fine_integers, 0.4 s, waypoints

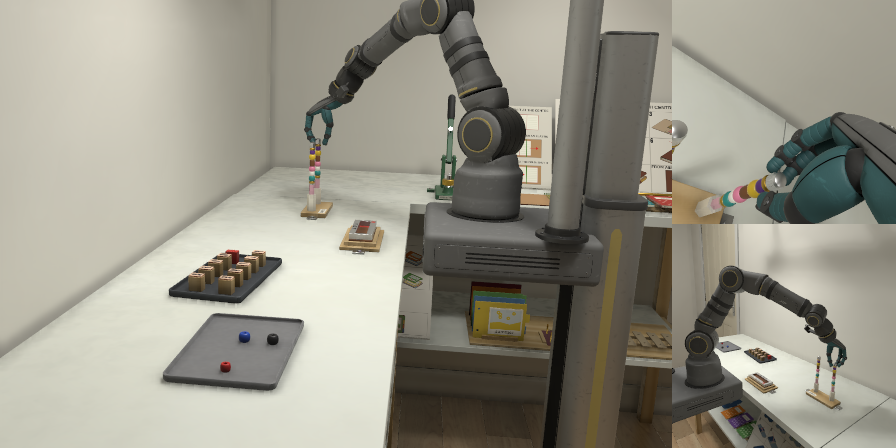R 443 -332 971, -3 0 -100, 94 -35 -3, 16, tips 12 25 104, 20 54 105, 4 54 105. Base. Camera 182 1402 1174, 12 -97 -23, -99 -13 3
44289,-33227,97095,-25713,-17789,407,1614,1248,2488,10431,2018,5362,10517,439,5362,10526,0,0,0

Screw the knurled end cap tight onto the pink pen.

44466,-33494,97439,-15840,-27150,44,724,1248,2983,10432,2018,4862,10517,517,4875,10528,-3,-24,-2
